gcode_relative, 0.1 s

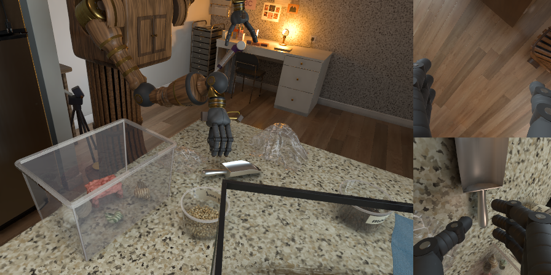R 686 -300 81, 34 -43 -84, 70 -47 53, 26, tips 0 -23 145, 23 21 147, 0 21 147, -23 21 147. L 425 372 311, 25 -5 -97, -80 -57 -18, 126, tips 0 76 145, 23 -74 147, 0 -74 147, -23 -74 147. Camera 1025 -1008 585, -41 76 -50, 85 52 8

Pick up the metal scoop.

T1 G91 G1 X4.0 Y-6.2 Z-10.5 A0.0 B0.0 C0.0 S25.5
